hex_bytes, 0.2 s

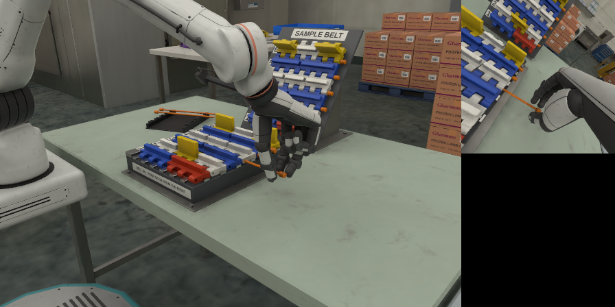R 90 343 758, -1 100 0, 73 1 68, 19, tips 21 46 177, 34 86 178, 9 87 178, -14 57 84, -31 58 77. Base. Camera 402, -1 37 93, 100 3 0

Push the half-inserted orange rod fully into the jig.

62C7D07FA8088057E9D8B8008008008008008008008008008017F480280D7E7817800800800
